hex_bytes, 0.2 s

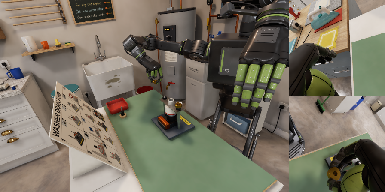R 16 321 724, 0 100 -2, 87 -1 -49, 18, tips 15 30 124, 24 63 125, 6 63 125, -10 43 56, -22 42 51. L 220 191 318, 0 100 0, 65 0 76, 96, tips 15 12 123, 21 -106 124, 4 -106 125, -13 -107 122, -28 -104 102. Base. Camera 496, -6 49 87, 99 12 0

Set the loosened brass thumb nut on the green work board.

86179A9C1806807B4AF728008008008008008008008008008008008008008008007FD8057FE800800800000800800800800800800800800800800800800800800800800800800
